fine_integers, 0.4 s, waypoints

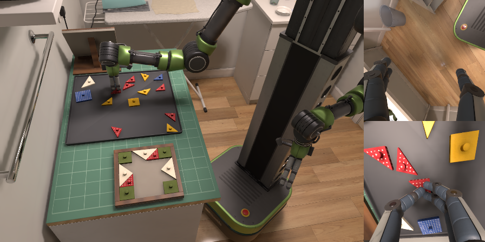R 468 -555 42, 0 0 -100, 48 88 0, 0, tips 0 -7 145, 12 6 147, -12 3 146. L 213 239 21, 36 24 -90, -89 -20 -41, 126, tips 0 75 145, 12 -74 147, -12 -74 147. Base. Camera 895 369 870, -47 -50 -73, -76 64 5
46772,-55530,4213,-7834,-30387,-63,0,0,-692,14463,1151,636,14668,-1151,306,14553,21278,23885,2082,-21435,16516,-2014,12610,0,7518,14543,1152,-7406,14654,-1151,-7406,14654,0,0,0

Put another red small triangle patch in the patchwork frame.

46785,-55535,7328,-7822,-30390,-61,31,0,-390,14338,1152,217,14502,-1151,133,14488,21272,23883,2084,-21438,16520,-2006,12610,0,7519,14542,1152,-7410,14652,-1152,-7410,14652,19,-2,0
